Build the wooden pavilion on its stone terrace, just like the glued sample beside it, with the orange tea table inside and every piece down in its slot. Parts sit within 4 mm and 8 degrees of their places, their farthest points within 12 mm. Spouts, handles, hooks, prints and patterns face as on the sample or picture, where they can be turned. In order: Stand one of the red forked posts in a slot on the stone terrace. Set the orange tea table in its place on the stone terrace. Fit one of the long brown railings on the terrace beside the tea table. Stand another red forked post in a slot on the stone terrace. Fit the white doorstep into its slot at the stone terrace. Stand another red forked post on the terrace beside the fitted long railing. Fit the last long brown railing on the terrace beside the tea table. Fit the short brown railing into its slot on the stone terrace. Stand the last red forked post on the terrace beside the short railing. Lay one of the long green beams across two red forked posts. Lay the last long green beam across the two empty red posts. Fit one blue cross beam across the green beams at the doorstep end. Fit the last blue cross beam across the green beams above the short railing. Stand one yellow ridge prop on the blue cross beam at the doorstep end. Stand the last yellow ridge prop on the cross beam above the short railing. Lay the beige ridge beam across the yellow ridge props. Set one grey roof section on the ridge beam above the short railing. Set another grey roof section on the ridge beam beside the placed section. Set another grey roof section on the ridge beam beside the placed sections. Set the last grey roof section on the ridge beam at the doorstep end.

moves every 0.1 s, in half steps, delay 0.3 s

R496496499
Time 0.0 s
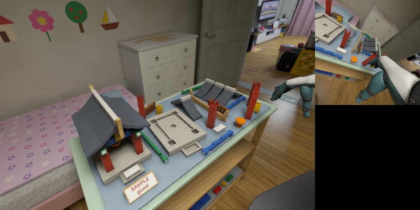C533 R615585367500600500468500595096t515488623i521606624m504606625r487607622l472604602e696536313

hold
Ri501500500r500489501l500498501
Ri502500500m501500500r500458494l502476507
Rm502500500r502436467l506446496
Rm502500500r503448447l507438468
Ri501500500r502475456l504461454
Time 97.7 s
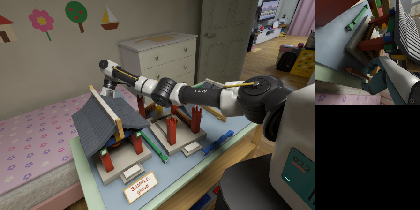C533 R425613408445583492532512406033t515523624i524571625m506571626r490540566l479539559e504575388

hold
hold
hold
hold
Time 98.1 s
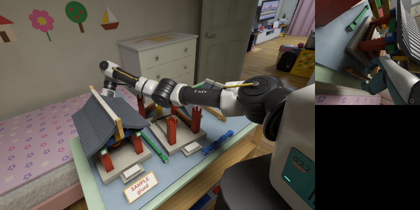C533 R425614408445583491532512406033t515523624i524571625m506571626r490540566l479539559e505576388

R509494494
hold
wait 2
R505508495
R503522495
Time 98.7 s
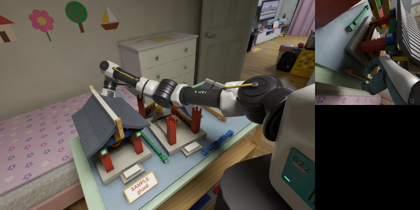C533 R425614408445583491532512406033t515523624i524571625m506571626r490540566l479539559e505577389

R503532497500500498500
R503530497
R505524497500500500500
R507516496
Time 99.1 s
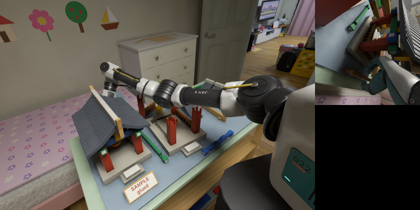C533 R425616407445583491532512406033t515523624i524571625m506571626r490540566l479539559e505577388

R507506496
hold
hold
Rt500505500i500496500m500494499
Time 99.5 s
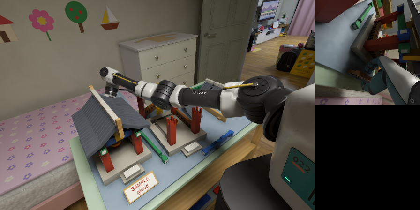C533 R425622408446584491533511406033t515523624i524571625m506571626r490540566l479539559e504578387

hold
Rt500505500m500495500
Rt500504500i500497500m500496500
Rt500504500i500497500m500496500
Ri500497500m500495500
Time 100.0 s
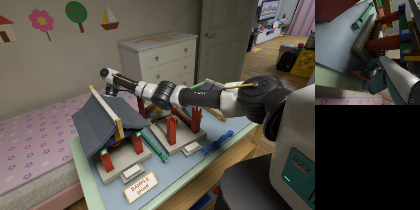C533 R425623408446584491533511406027t515526624i524568625m506567625r490540566l479539559e504578387

Rt500504500i500496500m500496500
Rm500496500
Rt500501500i500496500m501500500
Rt500499500i500496500
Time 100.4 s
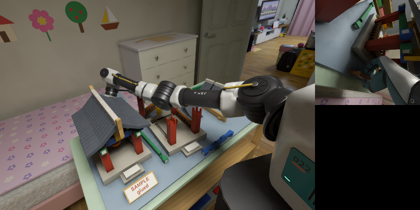C533 R425623408446584491533511406018t515530624i524565625m506562625r490540566l479539559e504578387

hold
Ri500496500m499500500
Ri500496500
Ri500496500
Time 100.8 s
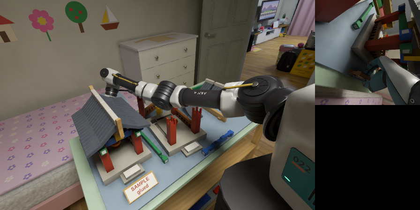C533 R425623408446584491533511406014t515531624i524560625m507561626r490540566l479539559e504578387

Ri500496500
Rt500502500i499500500m500499500
Rt501510497i499497498m500496498r500500499
Rt502518494i498494497m500492496r500500497l500501498
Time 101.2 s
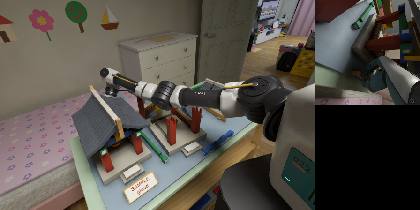C533 R425623408446584491533511406013t515530624i524556625m506561625r490540566l479539559e504578387

Rt502522492i498490496m500490495l501500497
Rt502519494i498489496r500500497l501501497
R505492497r500500497l501501498
R505488497t501517494l501500498
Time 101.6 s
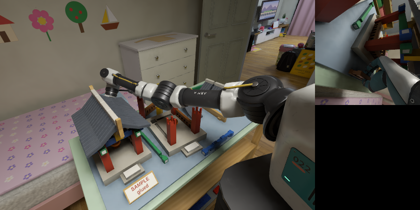C533 R425623408446584491533511406009t515533624i523556625m506559625r490540565l479539559e504578387

R505484497r500500497l500500498
R506480499m499492497l500500498
R504476501
R505474503r500501497l500501498
